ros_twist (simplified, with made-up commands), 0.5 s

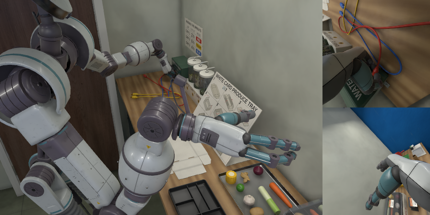R 663 -402 1327, 91 35 -20, 35 -93 -2, 119, tips 21 -14 152, 30 130 154, 6 130 155. L 479 985 838, 54 55 -64, -18 82 54, 4, tips 29 -39 132, 27 -72 134, 9 -56 79. Base. Camera 446 -931 1730, -3 85 -53, 100 0 -6

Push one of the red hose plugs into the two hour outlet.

right_twist: {linear: {x: 0.000, y: 0.000, z: 0.000}, angular: {x: 0.00, y: 0.00, z: 0.00}}
right_gripper: {position: 0.119}
right_thumb: {thumb_x: 0.000, thumb_y: 0.000, thumb_z: 0.000}
right_index: {index_x: 0.000, index_y: 0.000, index_z: 0.000}
right_middle: {middle_x: 0.000, middle_y: 0.000, middle_z: 0.000}
left_twist: {linear: {x: -0.018, y: 0.001, z: -0.002}, angular: {x: 0.00, y: 0.00, z: 0.00}}
left_gripper: {position: 0.000}
left_thumb: {thumb_x: 0.000, thumb_y: 0.000, thumb_z: 0.000}
left_index: {index_x: 0.000, index_y: 0.000, index_z: 0.000}
left_middle: {middle_x: 0.000, middle_y: 0.000, middle_z: 0.000}
cmd_vel: {linear: {x: 0.001, y: 0.000}, angular: {z: -0.005}}
